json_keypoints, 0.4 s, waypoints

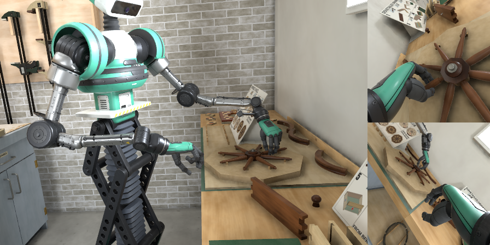R 368 -102 946, 36 20 -91, 58 71 39, 26, tips 15 26 124, 24 67 125, 6 67 125, -10 40 66, -21 39 60. L 567 266 902, 3 2 -100, -72 69 -1, 15, tips 14 -31 124, 23 -61 126, 7 -61 125, -10 -42 59, -21 -40 54. Base. Camera 775 -974 1344, -43 87 -23, 90 43 -7
{"right": {"points": [324.4, -126.3, 1055.1, 354.1, -118.7, 936.8, 381.1, -85.8, 954.8], "thumb": [14.7, 26.1, 124.1], "index": [23.7, 67.3, 125.3], "middle": [6.4, 67.4, 124.9], "ring": [-10.0, 40.2, 66.5], "little": [-21.4, 39.1, 59.9]}, "left": {"points": [563.4, 263.8, 1021.5, 554.3, 277.9, 901.4, 579.6, 253.8, 901.7], "thumb": [14.4, -31.2, 124.0], "index": [23.4, -61.2, 125.9], "middle": [6.6, -61.1, 124.8], "ring": [-10.2, -41.5, 59.0], "little": [-21.3, -40.2, 53.8]}, "base": [0.0, 0.0, 0.000]}

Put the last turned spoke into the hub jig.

{"right": {"points": [324.1, -126.2, 1055.2, 354.0, -118.7, 936.9, 380.9, -85.8, 954.8], "thumb": [14.6, 26.6, 124.2], "index": [23.7, 67.5, 125.1], "middle": [6.5, 67.5, 124.9], "ring": [-10.1, 40.5, 65.8], "little": [-20.9, 39.1, 59.7]}, "left": {"points": [553.6, 254.3, 1019.2, 547.9, 262.3, 899.2, 562.4, 248.4, 899.2], "thumb": [15.8, -36.7, 122.5], "index": [22.8, -57.4, 124.8], "middle": [6.5, -59.3, 124.2], "ring": [-10.6, -42.0, 59.3], "little": [-20.8, -40.2, 53.9]}, "base": [0.0, -0.2, 0.000]}
